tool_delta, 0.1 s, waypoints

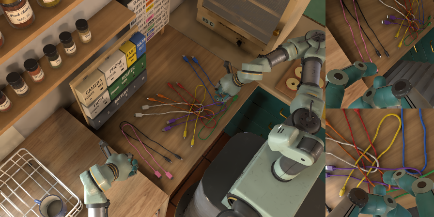R 265 1219 689, -41 91 10, 88 43 -21, 21, tips 0 28 102, 12 7 147, -12 7 147. L -82 1092 348, 37 76 53, 44 -64 63, 21, tips 0 -28 100, 12 -7 147, -12 -7 147. Base. Camera 1333, 2 89 45, 100 -2 0

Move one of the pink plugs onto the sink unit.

R500500500500500499499t500500499i500500500m500500500 L487506545500473532499t500500502i500500500m500500500 B501499500
